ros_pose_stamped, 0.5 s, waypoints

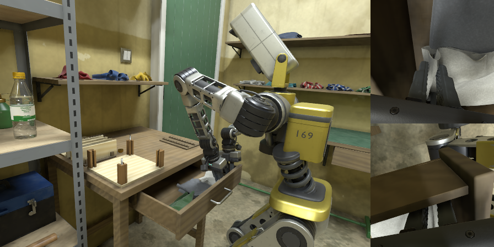R 244 -139 712, -19 12 -97, -98 -2 19, 13. L 254 -47 718, -19 -34 -92, 97 -20 -13, 14. Base. Camera -130 791 1182, 57 -79 -22, -80 -59 6
right_pose: {position: {x: 0.2440, y: -0.1388, z: 0.7121}, orientation: {x: 0.707, y: -0.699, z: -0.111, w: 0.025}}
right_gripper: {position: 0.0133}
left_pose: {position: {x: 0.2540, y: -0.0472, z: 0.7181}, orientation: {x: 0.751, y: 0.630, z: -0.186, w: 0.069}}
left_gripper: {position: 0.0135}
base: {forward: 0.0000, left: 0.0000, turn_left: 0.000}

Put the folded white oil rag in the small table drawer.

right_pose: {position: {x: 0.2596, y: -0.1500, z: 0.8374}, orientation: {x: 0.810, y: -0.581, z: -0.082, w: -0.018}}
left_pose: {position: {x: 0.2677, y: 0.0124, z: 0.8377}, orientation: {x: 0.869, y: 0.465, z: -0.122, w: 0.113}}
base: {forward: -0.0002, left: 0.0000, turn_left: 0.000}
